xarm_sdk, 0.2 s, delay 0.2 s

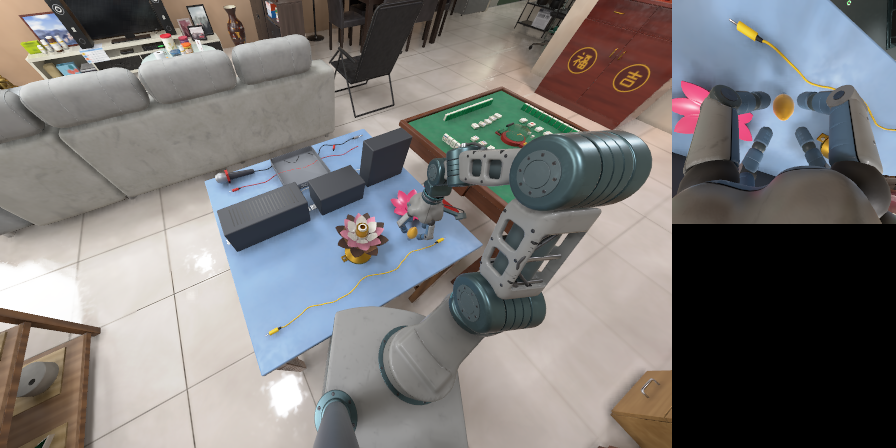R 476 -44 89, 1 0 -100, -37 93 0, 55, tips 0 -37 157, 37 0 157, 0 37 158, -37 0 158. Base. Head 8 56. Camera 10 173 747, 55 8 -83, 14 -99 0
arm.set_servo_cartesian([475.6, -43.5, 88.7, -180.0, 0.5, -158.0])
arm.set_gripper_position(293)
arm.move_thumb(0.0, -36.9, 157.2)
arm.move_index(36.6, 0.0, 157.1)
arm.move_middle(0.0, 37.3, 157.5)
arm.move_ring(-37.4, 0.0, 157.7)
base.move(0.0, 0.0, 0.0)
head.move(7.9, 56.0)

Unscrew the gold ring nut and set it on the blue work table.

arm.set_servo_cartesian([474.2, -40.2, 149.6, -180.0, 0.0, -176.2])
arm.set_gripper_position(292)
arm.move_thumb(0.0, -37.6, 156.9)
arm.move_index(37.3, 0.0, 157.0)
arm.move_middle(0.0, 37.2, 157.6)
arm.move_ring(-37.3, 0.0, 157.8)
head.move(7.8, 55.9)
